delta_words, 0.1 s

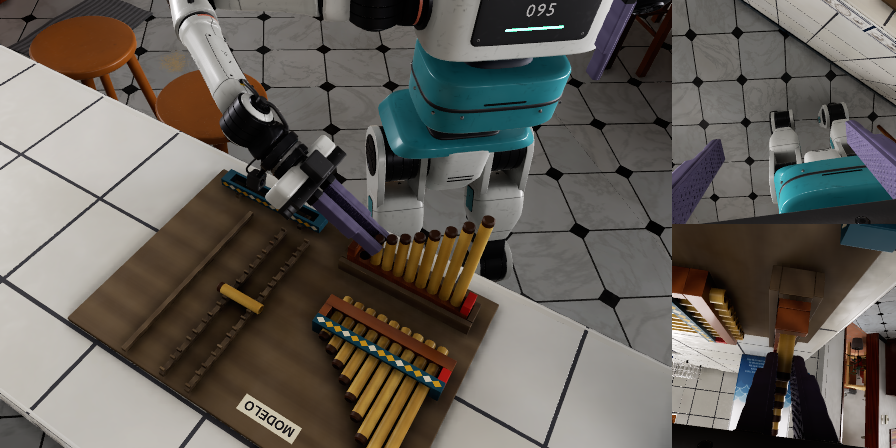R 85 665 513, 75 49 -45, 52 0 86, 14. L 457 468 692, 0 100 0, -99 0 -17, 128. Base. Camera 1668, 3 77 63, 100 -4 0

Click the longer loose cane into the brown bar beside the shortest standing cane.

R left 1 up 4 away 1 tipaway 0 close 14 L up 1 away 1 tipaway 0 B500500500
